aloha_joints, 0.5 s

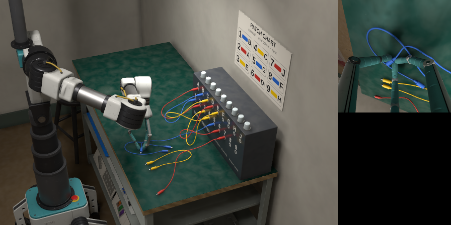R joints 78 47 -103 124 74 -100 94, 410 -251 10, -16 -38 -91, 97 -23 -8, 6, tips 0 -14 198, 3 5 197, -7 5 199. Torso joints 364. Base. Camera -80 -1931 1489, 28 76 -59, 94 -35 0
[1.359, 0.813, -1.800, 2.162, 1.299, -1.752, 1.633, 0.03, 0.000, -0.014, 0.198, 0.003, 0.005, 0.197, -0.007, 0.005, 0.199, 0.364, 0.000, 0.000, 0.000]

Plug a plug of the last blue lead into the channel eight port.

[1.359, 0.813, -1.801, 2.162, 1.297, -1.752, 1.633, 0.09, 0.000, -0.021, 0.199, 0.011, 0.008, 0.197, -0.013, 0.009, 0.199, 0.364, 0.000, 0.000, 0.000]
